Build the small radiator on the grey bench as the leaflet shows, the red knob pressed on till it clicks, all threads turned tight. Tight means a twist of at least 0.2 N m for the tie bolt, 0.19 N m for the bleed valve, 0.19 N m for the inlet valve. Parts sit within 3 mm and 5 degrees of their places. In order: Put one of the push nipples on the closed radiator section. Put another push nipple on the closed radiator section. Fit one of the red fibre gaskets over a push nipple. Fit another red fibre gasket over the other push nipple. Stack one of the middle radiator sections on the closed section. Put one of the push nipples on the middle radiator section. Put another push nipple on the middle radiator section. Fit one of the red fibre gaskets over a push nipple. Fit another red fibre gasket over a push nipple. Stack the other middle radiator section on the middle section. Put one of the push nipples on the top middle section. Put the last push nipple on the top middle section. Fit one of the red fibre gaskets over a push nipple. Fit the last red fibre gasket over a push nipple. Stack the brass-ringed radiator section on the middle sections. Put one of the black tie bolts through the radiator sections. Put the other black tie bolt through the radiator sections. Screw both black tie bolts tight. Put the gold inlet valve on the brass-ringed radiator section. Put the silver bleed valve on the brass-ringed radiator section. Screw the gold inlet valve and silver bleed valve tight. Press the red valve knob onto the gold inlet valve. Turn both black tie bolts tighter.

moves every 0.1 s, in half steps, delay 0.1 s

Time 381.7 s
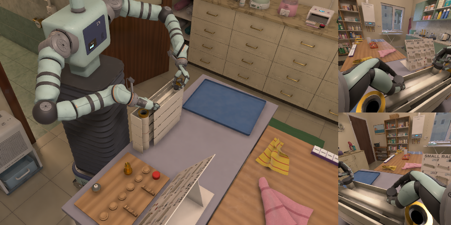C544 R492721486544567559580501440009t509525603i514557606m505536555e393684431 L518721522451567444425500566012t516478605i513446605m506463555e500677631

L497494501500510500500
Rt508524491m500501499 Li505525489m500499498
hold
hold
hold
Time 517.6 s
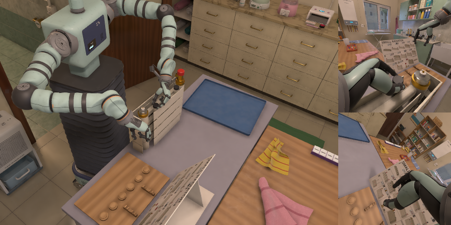C544 R481710425500600500598500482023t513515605i512564605m506537562e384661428 L493721486444567451434500575012t515478604i514446605m505462553e500657590

hold
L498496506
Lt498473489i504525488m500500499
hold
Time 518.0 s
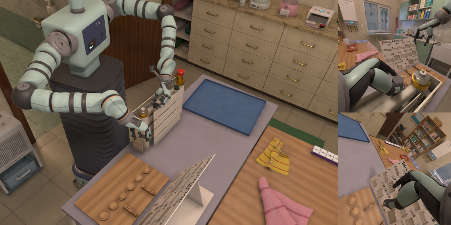C544 R481710425500600500598500482023t513515605i512564605m506537562e384661428 L493722486444567451434500575012t515478604i514446605m505462553e500657589

L499498504
hold
hold
hold
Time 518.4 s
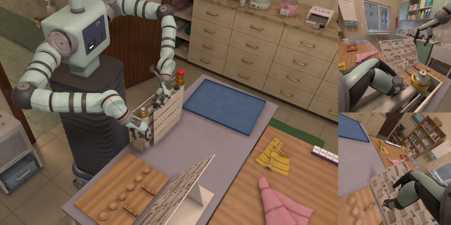C544 R481710425500600500598500482023t513515605i512564605m506537562e384661428 L493721486444567451434500575012t515478604i513447605m505462552e500657589

Lt498481494i503517494
Lt500495499i501504499
Lt500501500i500499500
Lt500501500i500499500
Lt499501500i500498500
Lt499502500i500498500
Lt499504500i500495500m500501502
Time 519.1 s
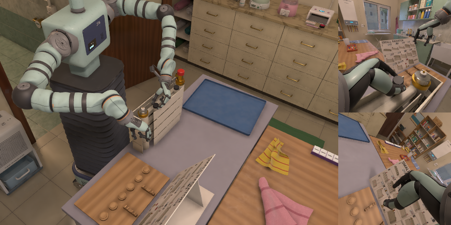C544 R481710425500600500598500482023t513515605i512564605m506537562e384661428 L494722486444567451434500575016t515482605i513444605m505462552e500657589

Lt498503499i500495500m500501506
Lt498501500m500501507
Lm500500507
Lt499499500
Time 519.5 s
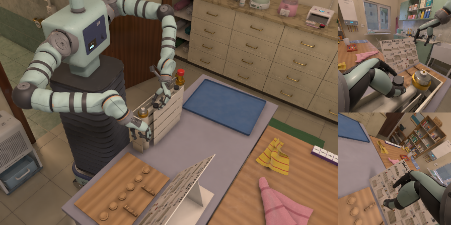C544 R481710425500600500598500482023t513515605i512564605m506537562e384661428 L494722486444567451434500575021t513484604i513439605m505464558e500657589

Lm500500503
Lt500499500
hold
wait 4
L494496504
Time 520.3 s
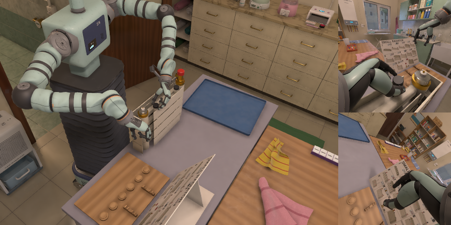C544 R481710425500600500598500482023t513515605i512564605m506537562e384661428 L494722486444567451434500575020t513483605i513438605m505464562e500657589

hold
hold
L487498502500492500500
L492496505500482500500e504636565
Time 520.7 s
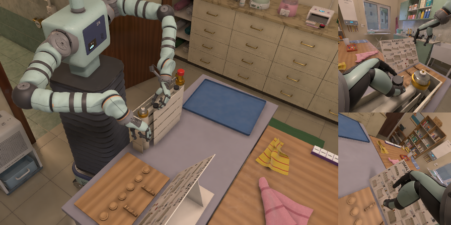C544 R481710425500600500598500482023t513515605i512564605m506537562e384661428 L492722486444567451434500575020t513483605i513438605m505464562e500657590

L510492514498476499500e493596542
L503494510498474499500e487572523
L496496505500468500500
L492498504500464500500
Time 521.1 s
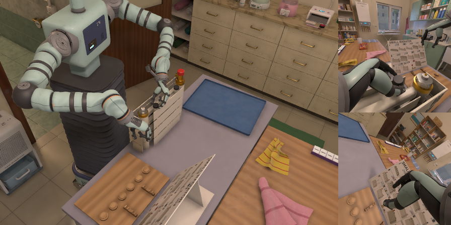C544 R481710425500600500598500482023t513515605i512564605m506537562e384661428 L493721487455567442421500561020t513483605i513438605m505464562e499681600

L495498502498462499500
L497496503498470499500
hold
hold
